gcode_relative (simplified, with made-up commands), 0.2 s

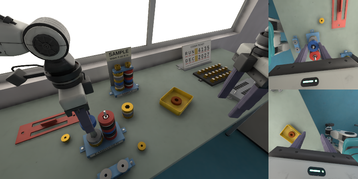R 377 -320 1052, 0 0 -100, -98 21 0, 69. L 380 128 999, 0 0 -100, 92 39 0, 48. Base. Head -4 41. Camera 154 -6 1328, 75 -6 -66, -8 -100 0

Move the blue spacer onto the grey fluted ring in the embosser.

T2 G91 G1 X-0.1 Y-0.8 Z-6.7 A0.0 B0.0 C0.0 S38.5
